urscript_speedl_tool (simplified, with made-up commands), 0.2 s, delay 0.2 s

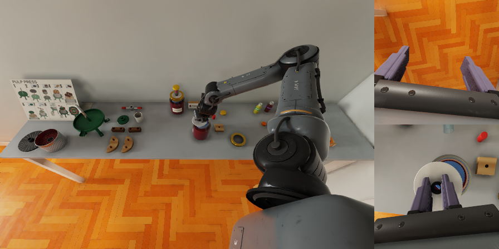R 75 671 540, -10 90 42, 97 0 24, 21. L -503 725 -239, -7 99 13, 30 -10 95, 94. Base. Head -68 54. Camera 875, 0 81 59, 100 0 0

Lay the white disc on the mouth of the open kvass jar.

right: speedl(in_tool([-0.012, 0.013, 0.040, 0.00, 0.00, 0.00]), a=5)
right: rq_move(226)
left: speedl(in_tool([0.000, 0.000, 0.000, 0.00, 0.00, 0.00]), a=5)
left: rq_move(0)
set_base([0.000, 0.000, 0.00])
set_head([0.00, 0.00])
